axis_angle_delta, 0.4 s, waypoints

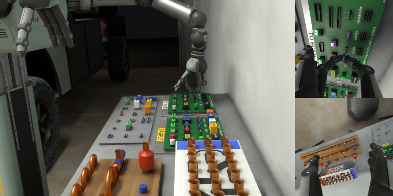R 405 -359 374, 0 0 -100, 0 100 0, 126, tips 0 -75 145, 23 74 147, 0 74 147, -23 74 147. L 577 404 73, -12 -3 -99, 95 27 -12, 0, tips 0 9 144, 23 -85 142, 0 -8 146, -23 -79 144. Base. Camera 928 -999 448, -37 89 -27, 93 37 -6

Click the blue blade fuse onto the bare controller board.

right position: 0.0 0.1 0.0; rotation: -0.79 0.45 0.42 0.1; thumb: 0.0 0.0 0.0; index: 0.0 0.0 0.0; middle: 0.0 0.0 0.0
left position: 0.5 0.3 -2.2; rotation: 0.61 -0.77 0.22 0.5; thumb: 0.0 -2.1 -1.1; index: 0.0 -0.3 -0.3; middle: 0.0 3.2 -2.1; ring: 0.0 0.1 0.0
base: -0.1 0.0 0.0
